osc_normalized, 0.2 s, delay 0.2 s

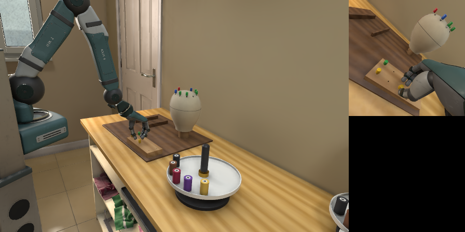R 406 -218 871, 0 0 -100, 83 -56 0, 17, tips 15 31 124, 24 63 125, 6 62 126. Camera -417 -800 1308, 85 42 -32, 45 -89 3

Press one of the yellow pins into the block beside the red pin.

[0.004, -0.001, -0.007, 0.000, 0.000, 0.000, 0.91, 0.000, 0.007, 0.000, -0.001, -0.013, 0.000, 0.000, -0.019, -0.006]
